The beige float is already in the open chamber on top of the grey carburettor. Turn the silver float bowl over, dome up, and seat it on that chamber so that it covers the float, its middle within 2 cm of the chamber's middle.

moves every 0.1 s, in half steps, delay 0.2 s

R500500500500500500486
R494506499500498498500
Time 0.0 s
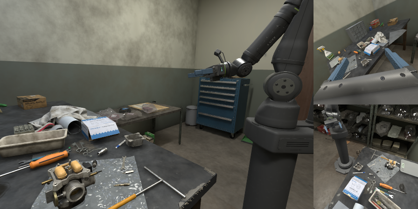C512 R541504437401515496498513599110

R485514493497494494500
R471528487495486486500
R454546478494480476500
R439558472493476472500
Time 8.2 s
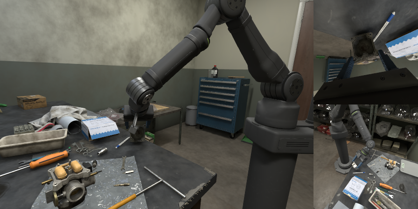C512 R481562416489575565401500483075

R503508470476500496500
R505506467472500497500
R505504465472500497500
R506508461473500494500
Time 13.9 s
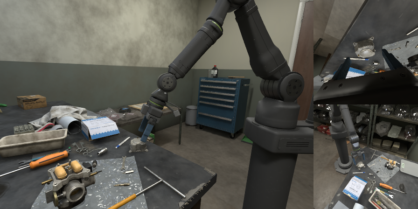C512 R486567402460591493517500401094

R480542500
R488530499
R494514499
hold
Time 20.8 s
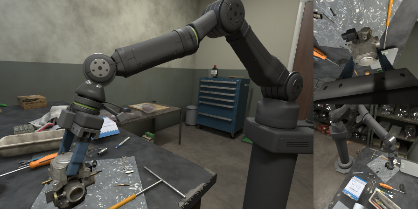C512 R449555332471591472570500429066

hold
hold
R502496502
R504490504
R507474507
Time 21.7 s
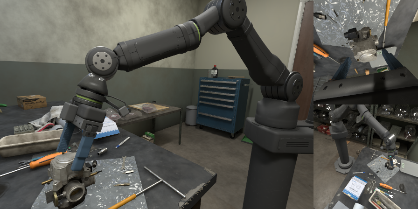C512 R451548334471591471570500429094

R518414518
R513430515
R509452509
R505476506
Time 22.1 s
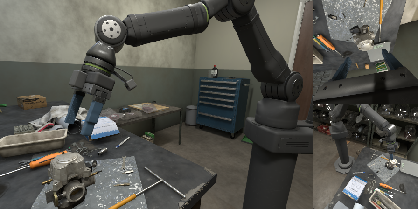C512 R455530338471591471570500429094

hold
hold
hold
hold
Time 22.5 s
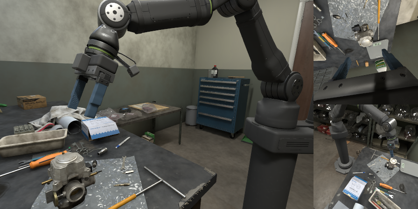C512 R456525339471591472570500429094

hold
hold
hold
hold
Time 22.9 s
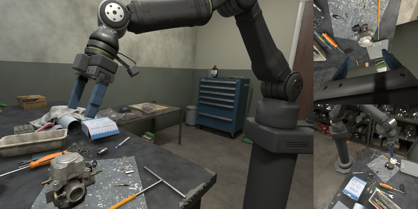C512 R456525339471591472570500429094

hold
hold
hold
hold
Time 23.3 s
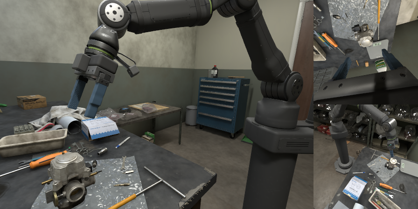C512 R456525339471591472570500429094

done
